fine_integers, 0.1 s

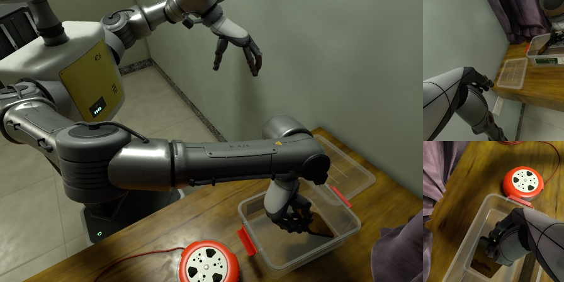R 786 -254 110, 64 12 -76, -61 -52 -60, 3, tips 17 41 133, 26 61 135, 6 60 135, -11 59 131. L 551 106 280, 0 0 -100, -100 0 0, 104, tips 9 10 133, 25 -112 135, 6 -113 135, -11 -113 131. Camera 696 -578 684, -24 66 -71, 96 26 -8
78623,-25375,11021,-22917,12249,-7528,288,1711,4138,13335,2550,6115,13518,597,5977,13520,-1149,5859,13134,55150,10643,27951,22202,-22190,-11,10370,876,995,13308,2488,-11243,13486,650,-11261,13530,-1132,-11324,13129

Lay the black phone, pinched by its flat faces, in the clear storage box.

77636,-26246,9556,-23291,12678,-7150,0,1798,7270,11849,2188,4320,12683,559,4810,12927,-1121,5433,12969,55149,10623,27944,22200,-22195,-2,10370,876,995,13308,2488,-11243,13486,650,-11261,13530,-1132,-11324,13129
